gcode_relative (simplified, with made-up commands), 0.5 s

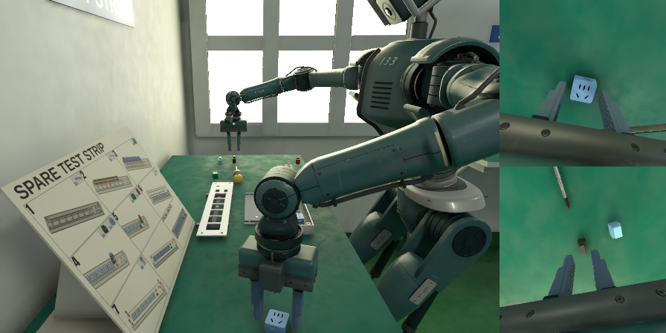R 525 -467 65, 0 0 -100, 100 4 0, 26. L 413 465 26, 0 -1 -100, -94 34 0, 50. Base. Camera 453 887 402, 0 -96 -30, -100 0 0

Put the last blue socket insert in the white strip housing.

T2 G91 G1 X-0.1 Y0.0 Z-9.2 A0.0 B0.0 C0.0 S9.6
